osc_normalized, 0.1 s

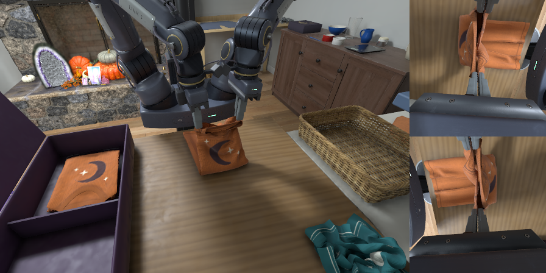R 407 -44 156, 0 7 -100, 100 7 0, 2. L 399 85 156, 0 -7 -100, -100 -7 0, 3. Base. Camera 888 -129 485, -77 17 -61, 23 97 -3

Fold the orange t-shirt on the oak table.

[-0.042, -0.003, -0.028, 0.000, 0.000, 0.000, 1.00, -0.043, -0.003, -0.025, 0.000, 0.000, 0.000, 1.00, 0.000, 0.000, 0.000]
